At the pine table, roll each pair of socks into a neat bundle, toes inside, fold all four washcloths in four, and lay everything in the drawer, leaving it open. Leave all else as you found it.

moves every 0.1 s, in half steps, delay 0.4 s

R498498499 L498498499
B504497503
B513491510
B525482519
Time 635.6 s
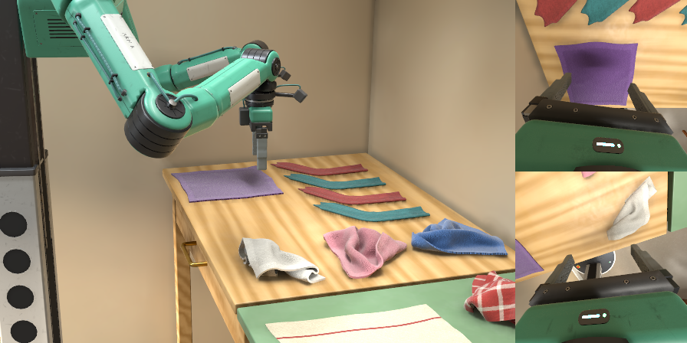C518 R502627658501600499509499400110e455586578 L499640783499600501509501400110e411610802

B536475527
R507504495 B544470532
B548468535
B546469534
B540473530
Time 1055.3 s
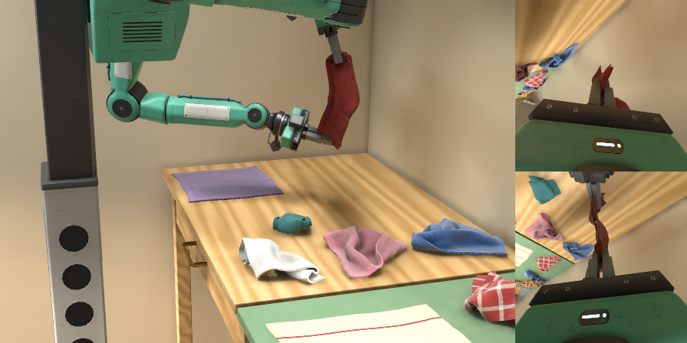C518 R555584744530595493523500597006e545538655 L553639743594524476534436569004e409616771

R494500499 L497498496529502484500
R496500498501498503500 L496500498531502489500
R497500496501498503500 L499498497532502492500
R497500496501500503500 L499498497533502493500
R497500496 L499498497533504493500
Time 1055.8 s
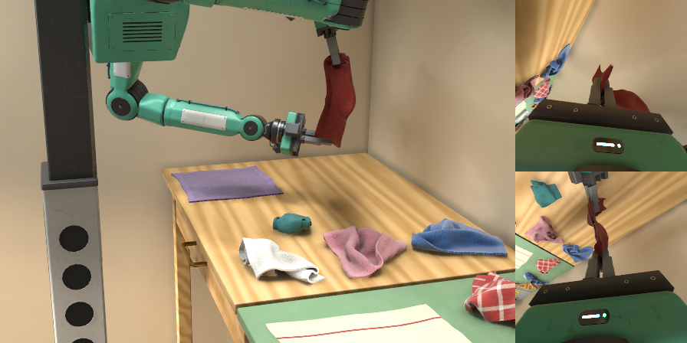C518 R553585745527596494522500597006e545539656 L552639742597511478521417551004e408615773

R499500497501500503500 L496498498533504493500
R499500497 L498498499533504493500
R497500496501500503500 L499498497533504493500
R497500496 L499498497532502492500
R497502496501500503500 L497498496532502492500
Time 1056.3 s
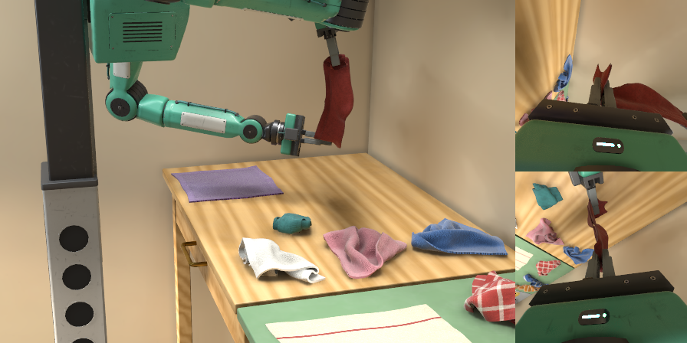C518 R553586745524597494522500598006e545540655 L552639742597510478515403520004e408616772

L497498496533504493500
R497502496501500503500 L499496497533504493500
L498498499534504491500
R499502497501498503500 L498498499533504493500
R497502496 L499498497533502493500
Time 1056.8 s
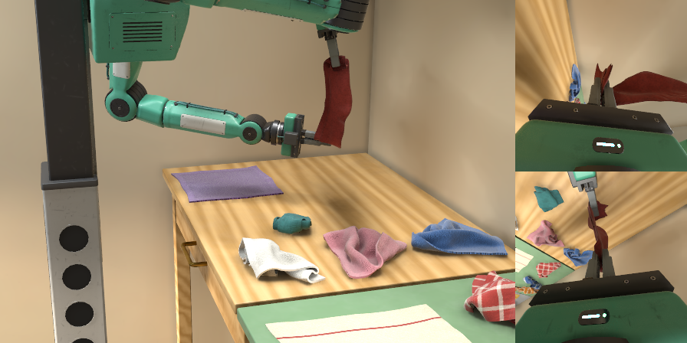C518 R553587745522597495522500597006e545541655 L552639742597511478509401490004e408616772

R497502496501500503500 L499498497532502492500
R497502496 L497500496532504492500
R498504499501500503500 L498498499533504493500
R498504499 L498498499534504491500
R496502498502500501500 L499498497534502491500
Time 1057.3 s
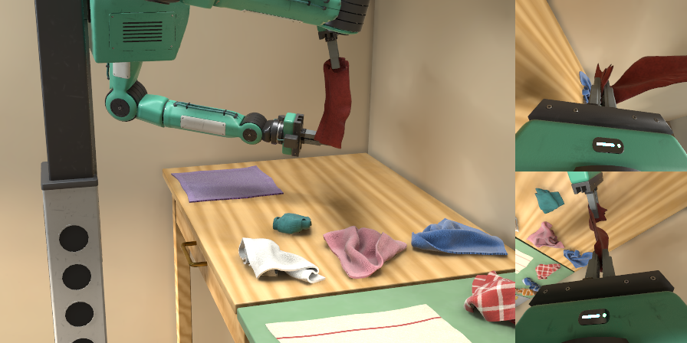C518 R553588745520598495522500598006e545542655 L552639742597510478501408461004e408616771

R497502496502500501500 L499498497533502493500
R497502496501500503500 L497498496533504493500
R497502496501500503500 L499498497532504492500
R496502498501498503500 L499498497532504492500
R497504496501498503500 L499498497533502493500
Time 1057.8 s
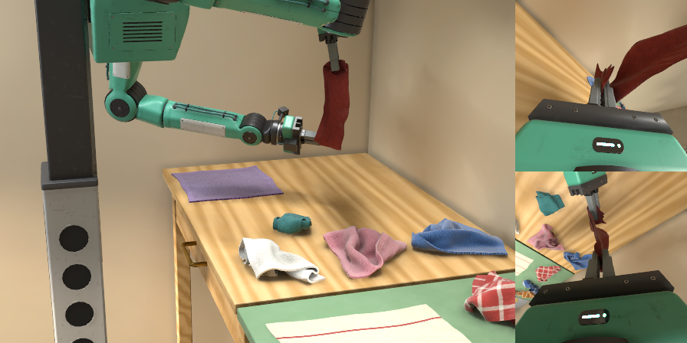C518 R553589745519598496522500598006e545542654 L552639742597510479494423437004e408616771

R497504496501500503500 L498498499531502494500
L497498496519502494500
L497498496508502498500
hold
hold
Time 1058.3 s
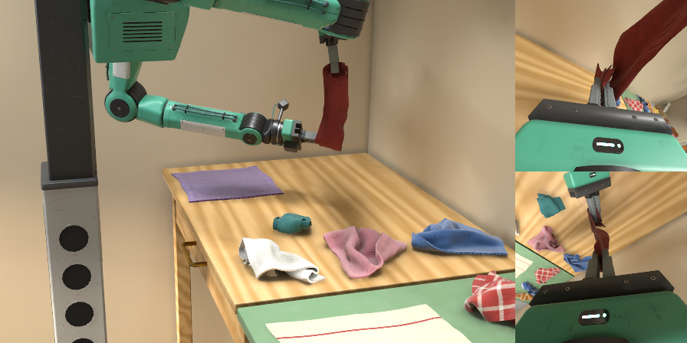C518 R553591745516599497522500598006e545544654 L552639742597510479487446417004e408616771

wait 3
L499498497
hold
hold
R499498497502500501500 L499500497515500497500
R498500495501500503500 L499500497528502494500
R498500495501500503500 L497500496533504493500
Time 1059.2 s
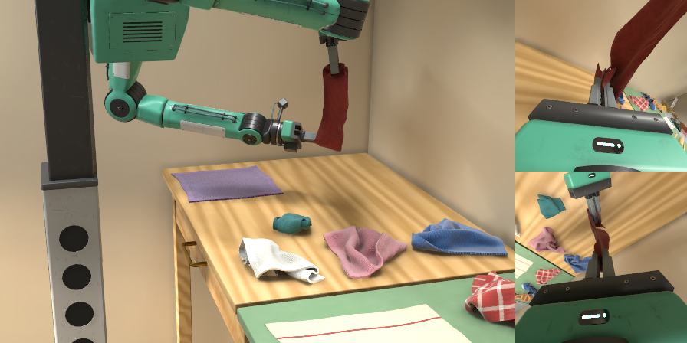C518 R553591745515599497522500598006e545544654 L552639742597510478486451414004e408616771

R498500495501500503500 L497498496534504491500
R496502495501500503500 L499498497534504491500
R496502495501500503500 L499498497533504493500
R497500496501498503500 L499498497535504494500
R498500495501498503500 L499498497536502492500
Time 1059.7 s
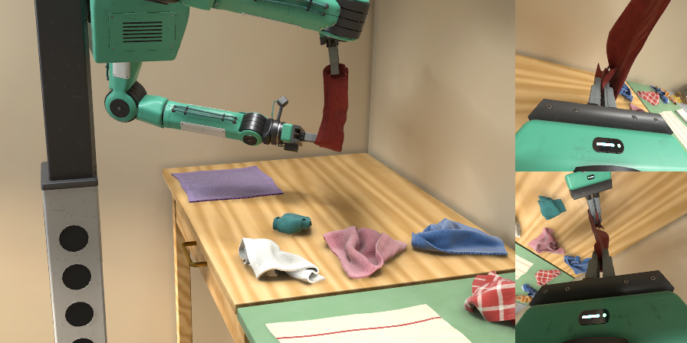C518 R553592745514599497522500598006e545545653 L552639742597510478482472406004e408616770

R498500495501500503500 L498498499534502491500
R497500494 L497500496534504491500
R496500495501500503500 L497500496534504491500
R497502496 L498498499533504493500
R497502496501500503500 L498498499535504494500
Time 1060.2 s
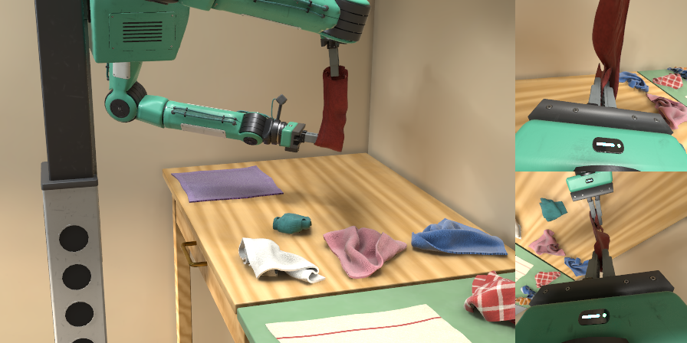C518 R552593744511599498522500598006e545546652 L552639742597511479478504403004e408616770

R497502496501500503500 L499498497536504492500
R497502496501500503500 L497500496534504491500
R497502496501500503500 L497500496534502491500
R496502498 L499498497534502491500
R496504498501500503500 L498498499533504493500
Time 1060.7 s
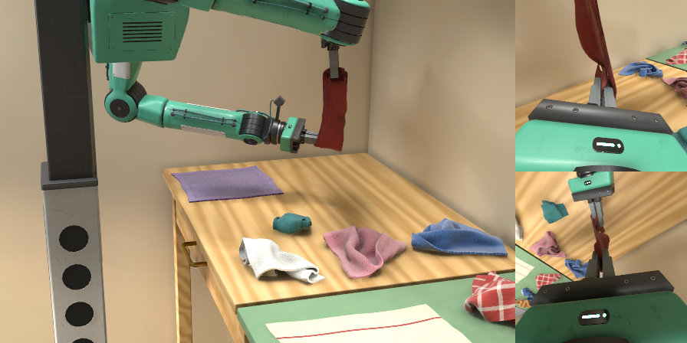C518 R552594744509600498522500598006e545547652 L552639742597511478476533409004e408616770

R496504498503500504500 L498500499533504493500
R499502497 L498500499536504492500
R499502497 L499498497536504492500
R497502496501498503500 L499498497534502491500e502504488
R496502498 L497498496534502491500e500504482
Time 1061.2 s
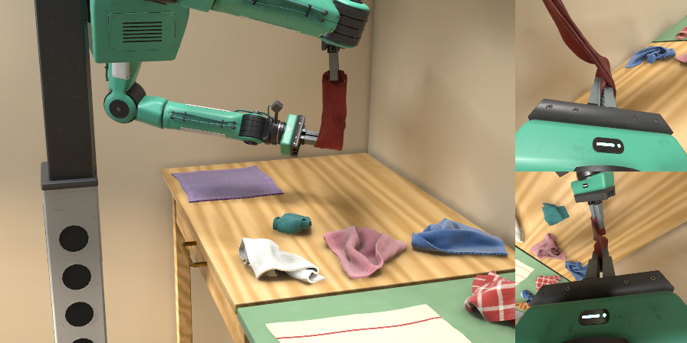C518 R552596744506600499522500597006e544548651 L552639742597511478476563426004e408616769

R497500496501500503500 L496500498533504493500
R497500496 L497498496533504493500
R498502499501500503500 L499500497534504491500
R498502499 L499500497534504491500e500504482
R497500496501500503500 L496500498536504492500e500504487
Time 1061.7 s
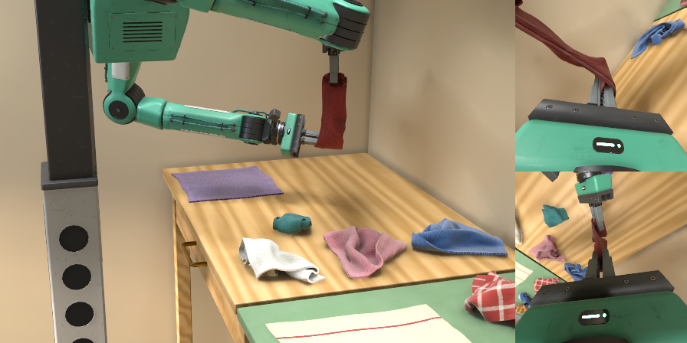C518 R552597744504600499522500598006e544549651 L552639742597511478480585451004e407617767

R497500496501500503500 L496498498536502492500
R498500499501500503500 L499498497533502493500
R498500499501500503500 L499498497533504493500
L498498499532504492500
R497498496 L499500497521502495500
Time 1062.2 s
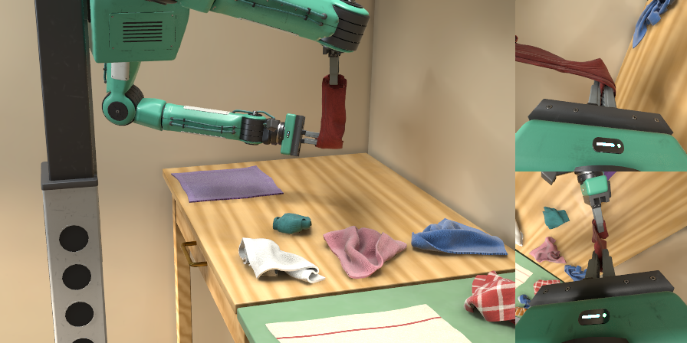C518 R552598744502600500522500598006e544550651 L552639742597511478485597481004e406617764

hold
hold
hold
R498500499502500501500 L497498501514502496500
R497502501501500503500 L496498503527504492500
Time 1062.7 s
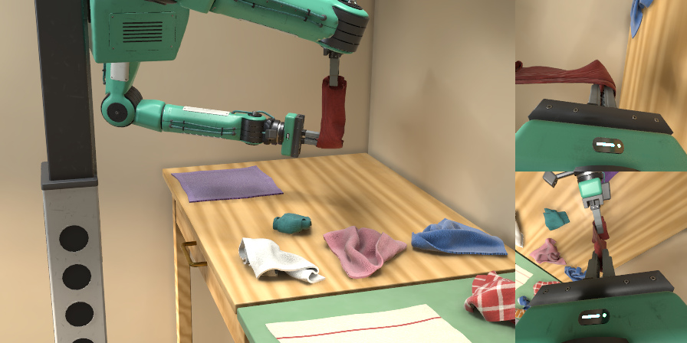C518 R552599744501600500522500598006e544551651 L552639742597511478489599502004e407618763

R498502499 L497498501532504492500
R497502496 L498498499533504493500
R496502498 L498498499533504493500
R498502499 L499498497533504493500
R498502499 L497498496534502491500e502504474
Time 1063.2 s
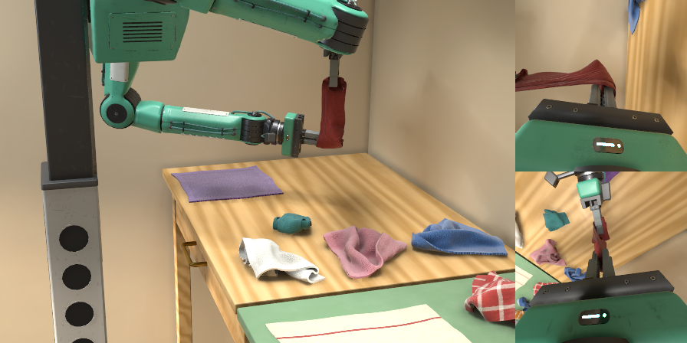C518 R551600744499600500522500597006e543551651 L552639742597510478493599515004e406618759

R497502496 L496500498532502490500
R497502496 L497500496532504492500
R497502496 L499498497533504493500
R498504499 L500498500533504493500
R498504499 L500498500533502493500
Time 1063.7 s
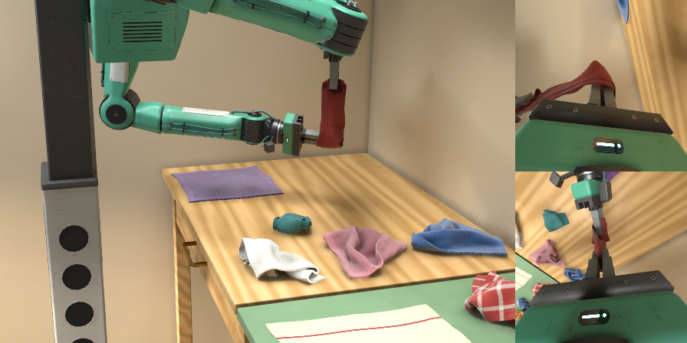C518 R551602744499600500522500598006e543552651 L551639742597510478501588547004e406619755

R498502499 L499498497534502491500
R496502498 L497498496532504490500
R497502496 L497498496532504492500
R499502497 L499498497533504493500
R498504499 L498500499533504493500
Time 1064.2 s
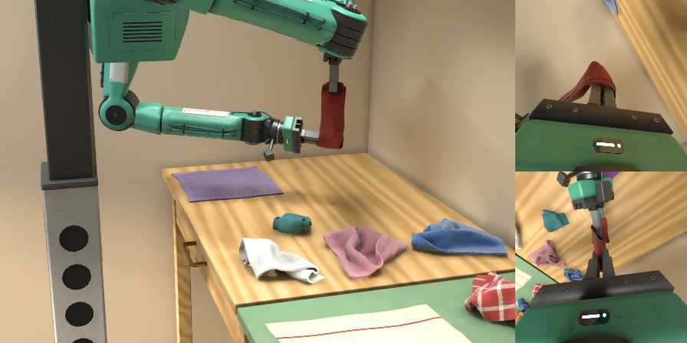C518 R551603744499600500522500598006e543553651 L552638742597510478508570571004e406619754

R498504499 L498500499533504493500
R498502499 L498500499534502491500e503502486
R499502502 L499498497534502491500
R499504506 L497498496533504493500
R499504511 L499498497533504493500
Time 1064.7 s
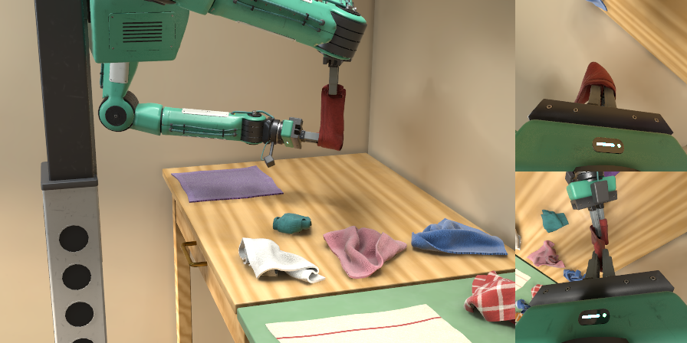C518 R551605744499600500522500598006e543554651 L552639742597511478515548586004e406619753

R500506513 L498500499532504492500
R501506512 L498500499532504492500
R502506510 L498500499533504493500e504502488
R499506511 L499498497534502491500
R499508511 L498498495534502491500
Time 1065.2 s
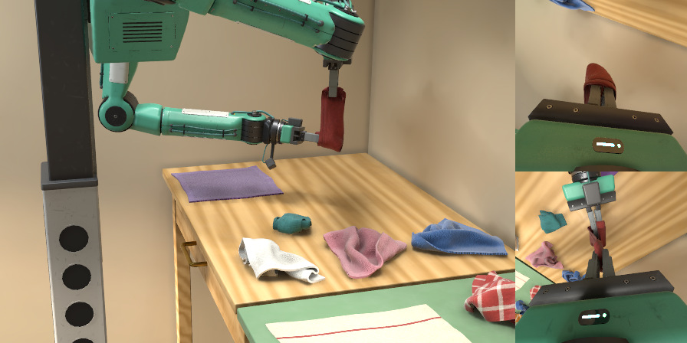C518 R551607746499600500522500598006e542554653 L552638742597510478520518596004e406619752

R500508509 L497500496533504493500
R500510509 L496500498533504493500
R498512508 L498500499532504492500
R498512508 L499500497532504492500
R499514506 L499498497532502492500
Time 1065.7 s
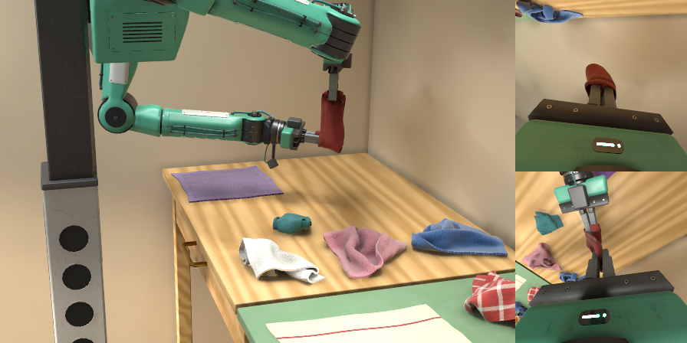C518 R552610750499600500522500598006e540555657 L552638742597510478523484596004e406619750

R501518514 L497498496521502495500
R504524522
R502526526 L498498499
R501528523
R500528521e483500527
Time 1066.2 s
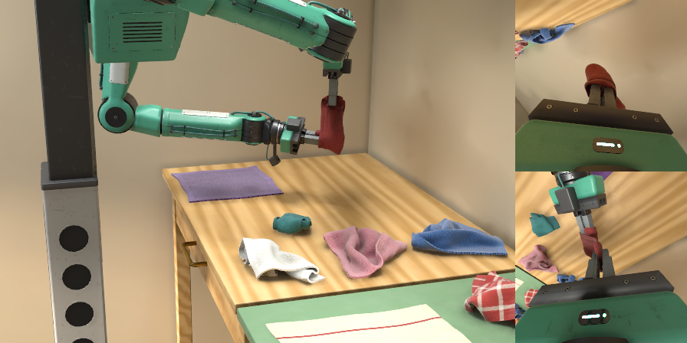C518 R552615753499600500522500598006e538557661 L552639742597510478524459588004e406619750

R501528516
R500528513
R496530512
R496526507
R496522503
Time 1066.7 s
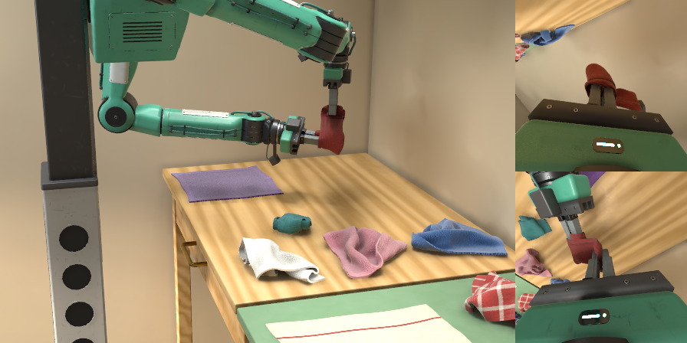C518 R553623759499600500522500598006e533558669 L552639743597510478525458588004e406619750

R497512501
hold
hold
R498498499
R499498497500500500500
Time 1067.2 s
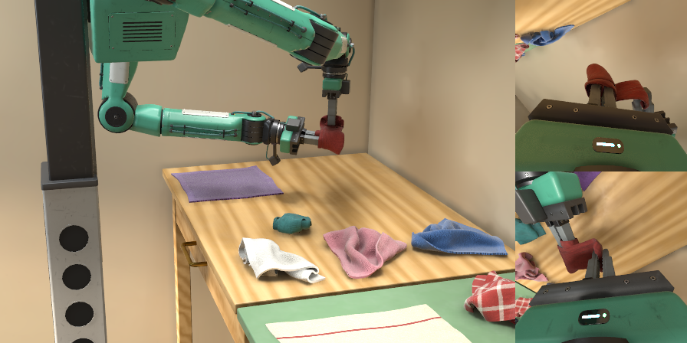C518 R553630761499600499522501598007e530560672 L552639743597510478524459588004e406619750

hold
hold
hold
R498496499503500499500
R498496499505500498506 L498496495503500499500
hold
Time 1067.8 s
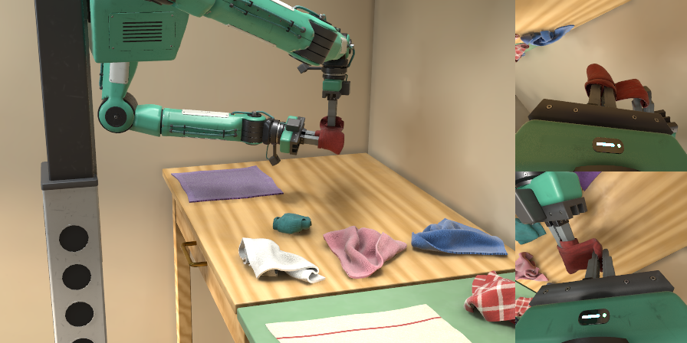C518 R553630761499600499522502598007e529560673 L552639743597510478524459588004e406619750

R499498497504500497500
L498498495
L498498492
L496498486
L496498482
L493498478
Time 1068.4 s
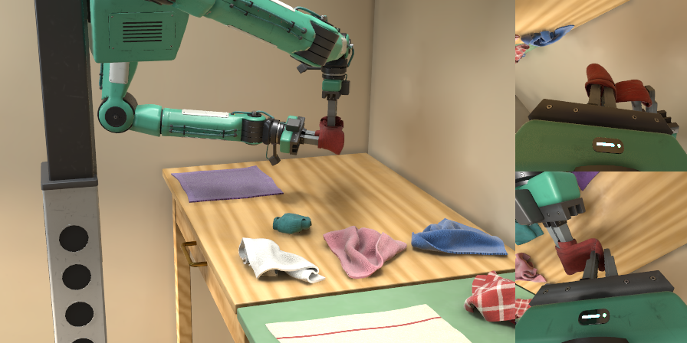C518 R553630761500600501522499598013e530561671 L552639742597510478524458587004e406619750

L493498476
L493498476
R497498496 L494498477
L494498477
R499500497 L494496477
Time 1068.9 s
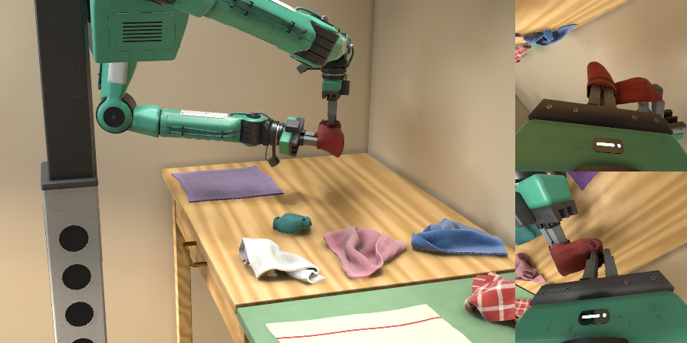C518 R553630761500600501522499598013e530561671 L551639738597510478524458587004e405619748

R499502497 L493496474
R497502496 L492496473
R497504496 L492494473
R499504497 L492494473
R498506499 L493494471
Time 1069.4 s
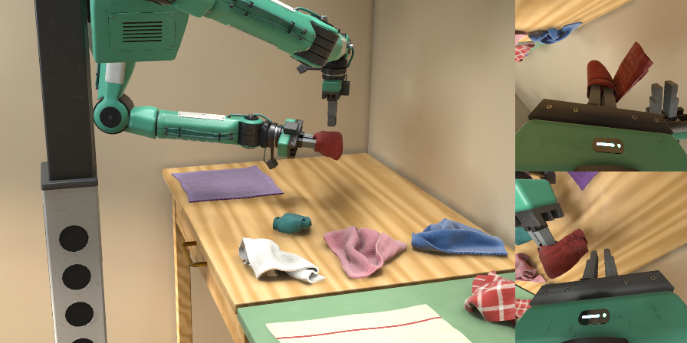C518 R553631761500600501522499598013e530561671 L549639732597510478524458587004e403619745

R499506497 L493496471
L494496481
R499498497
L499498497
hold
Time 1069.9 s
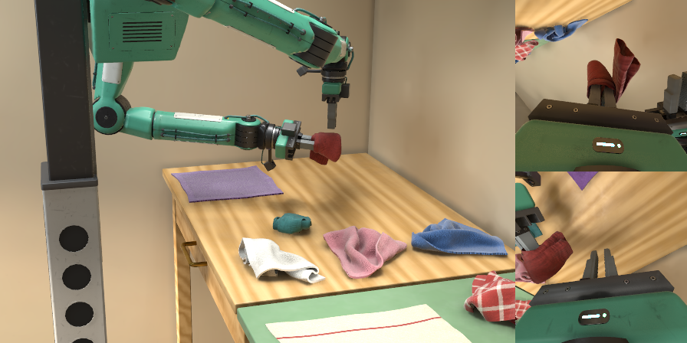C518 R553633761500600501522499598013e529562671 L548638725597510478524458587004e402619740

hold
hold
hold
R498496499
hold
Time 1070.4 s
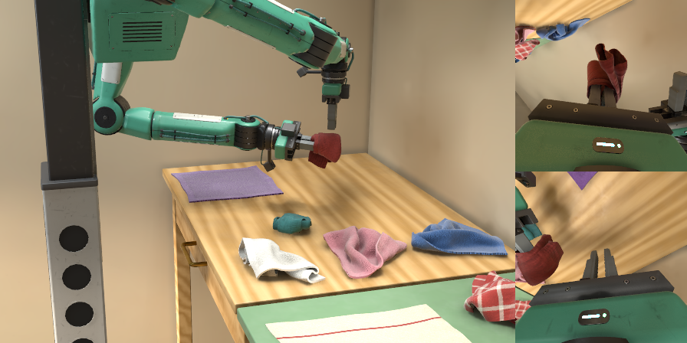C518 R553633761500600501522499598013e529562671 L548637724597510478524458587004e402619740

hold
hold
hold
hold
hold
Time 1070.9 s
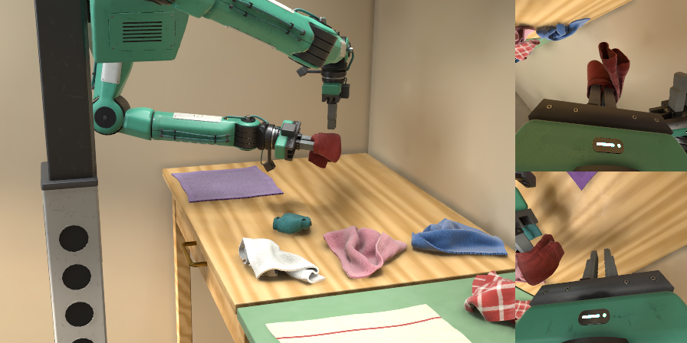C518 R553633762500600501522499598013e529562672 L548637724597510478524458587004e402619740

hold
hold
hold
hold
hold
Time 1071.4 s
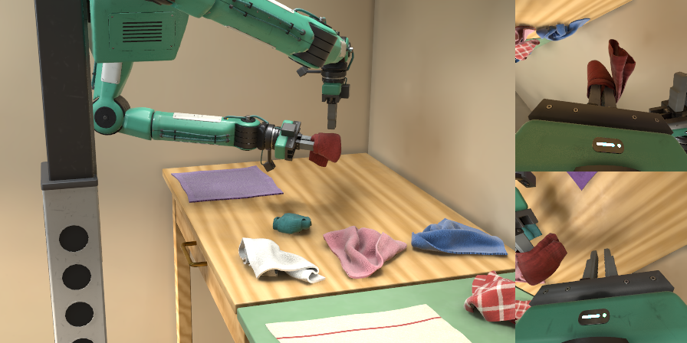C518 R553633762500600501522499598013e529562672 L548637724597510478524458587004e402619740

hold
hold
hold
hold
hold
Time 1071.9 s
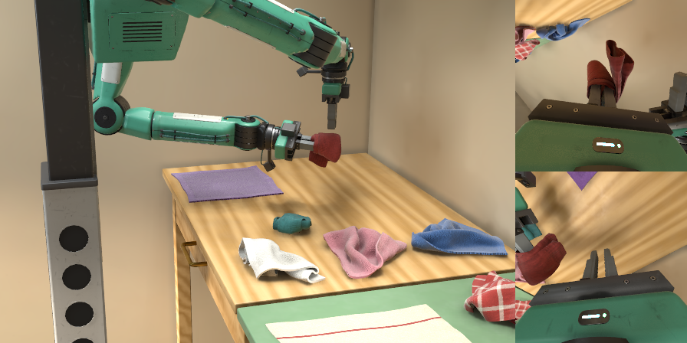C518 R553633762500600501522499598013e529562672 L548637724597510478524458587004e402619740

hold
hold
hold
hold
hold
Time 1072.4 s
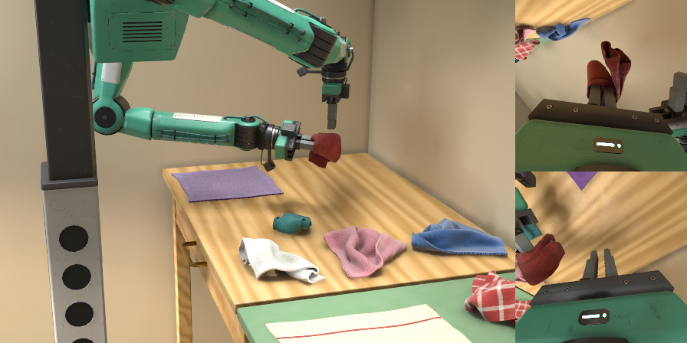C518 R553633762500600501522499598013e529562672 L548637724597510478524458587004e402619740

hold
hold
hold
hold
hold
